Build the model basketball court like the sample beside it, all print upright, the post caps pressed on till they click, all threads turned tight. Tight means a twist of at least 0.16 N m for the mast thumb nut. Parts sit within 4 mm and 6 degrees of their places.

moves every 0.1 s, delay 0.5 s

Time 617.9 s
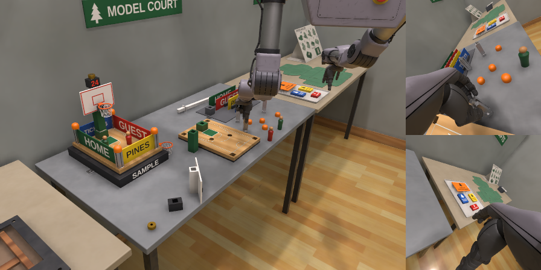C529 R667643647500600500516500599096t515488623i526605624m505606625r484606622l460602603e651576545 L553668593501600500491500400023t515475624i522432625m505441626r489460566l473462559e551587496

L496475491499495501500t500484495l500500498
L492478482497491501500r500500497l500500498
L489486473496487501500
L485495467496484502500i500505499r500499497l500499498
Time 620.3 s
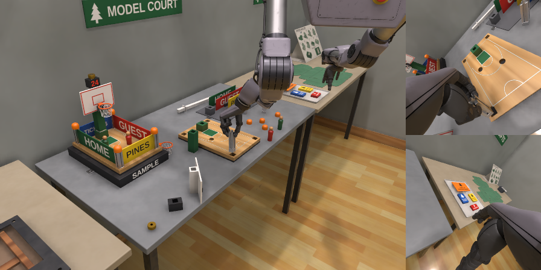C529 R667643647500600500516500599096t515488623i526605624m505606625r484606622l460602603e651576545 L530659537503597476578482439017t515470624i522437625m505439625r488458556l472460550e549569462

hold
L501501500500502500500
L502502499501504500500
L502502498502505500500
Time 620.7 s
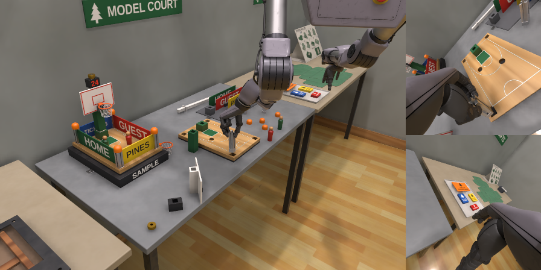C529 R667643647500600500516500599096t515488623i526605624m505606625r484606622l460602603e651576545 L530660537503597476577482439017t515470624i522437625m505439625r488458556l472460550e549569462

L502502498502505499500
L502502498501505499500
L502503498501505500500
L501504499501503500500
L501505499
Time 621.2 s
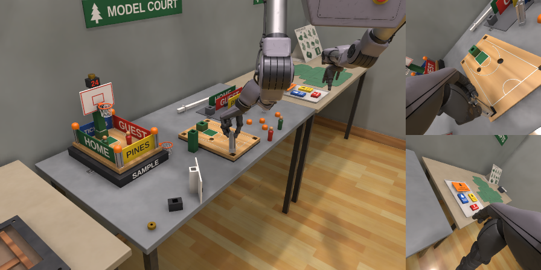C529 R667643647500600500516500599096t515488623i526605624m505606625r484606622l460602603e651576545 L531660537502597477575483436017t515470624i522437625m505439625r488458556l472460550e550568462

L500504501
L500502502
L500501504
L499500505
